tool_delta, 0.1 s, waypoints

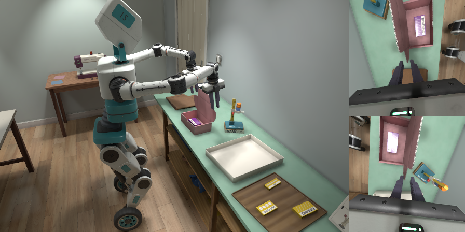R 239 694 1355, 14 99 6, 91 -15 39, 24. L 127 691 1600, 13 99 7, -91 15 -40, 24. Base. Camera 896, -1 49 87, 100 2 0

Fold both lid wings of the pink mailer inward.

R500501501500500501500 L509496505501501500500 B500500500
